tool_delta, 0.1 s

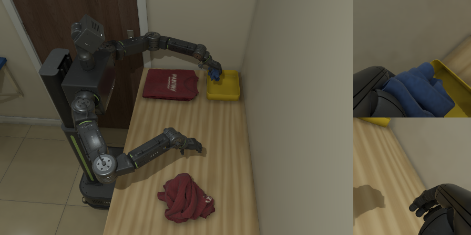R 69 1102 736, 0 100 0, 90 0 43, 61, tips 13 2 104, 18 76 105, 4 76 105, -11 77 102, -23 78 91. L 251 1128 1313, 9 100 -1, -99 9 8, 16, tips 12 -20 105, 18 -49 105, 4 -48 105, -11 -44 103, -24 -45 92. Base. Camera 1265, 0 76 65, 100 -1 0

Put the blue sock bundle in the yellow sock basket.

R500500500500500500499t500500500i500500500r500499500l500500501 L500500500500500500485t501496499i500501500m500501500r500502500l500500499 B507501500
